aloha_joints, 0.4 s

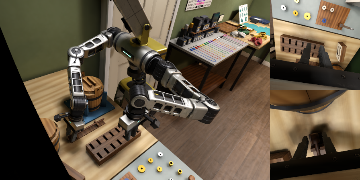R joints 83 -10 -108 60 -103 66 -109, 501 101 33, 26 2 -97, 9 -100 0, 38. L joints 104 81 -87 112 -81 104 -51, 360 380 253, 0 0 -100, 99 11 0, 22. Torso joints 466. Base. Camera 706 707 864, -55 -55 -62, -78 61 14
[1.812, 1.413, -1.518, 1.960, -1.421, 1.823, -0.898, 0.20, 1.442, -0.167, -1.893, 1.048, -1.792, 1.150, -1.909, 0.35, 0.466, 0.000, 0.000, 0.000]

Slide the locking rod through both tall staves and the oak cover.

[1.812, 1.412, -1.518, 1.960, -1.421, 1.823, -0.898, 0.20, 1.439, -0.166, -1.895, 1.047, -1.794, 1.148, -1.908, 0.00, 0.466, 0.000, 0.000, 0.000]
